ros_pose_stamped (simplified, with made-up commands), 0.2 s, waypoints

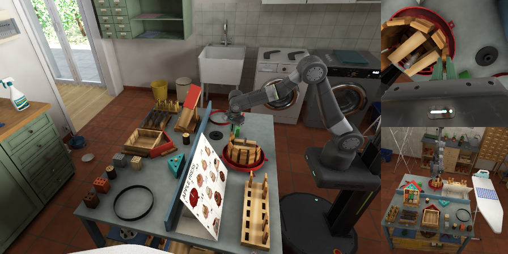R 623 -91 178, 0 0 -100, 79 -61 0, 7. Base. Camera 720 960 979, 12 -80 -59, -99 -12 -4
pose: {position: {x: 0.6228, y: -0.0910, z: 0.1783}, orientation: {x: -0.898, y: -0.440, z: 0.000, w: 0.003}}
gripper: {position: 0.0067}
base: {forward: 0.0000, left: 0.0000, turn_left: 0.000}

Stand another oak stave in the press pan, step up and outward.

pose: {position: {x: 0.6225, y: -0.0918, z: 0.1745}, orientation: {x: -0.898, y: -0.440, z: 0.000, w: 0.003}}
gripper: {position: 0.0000}
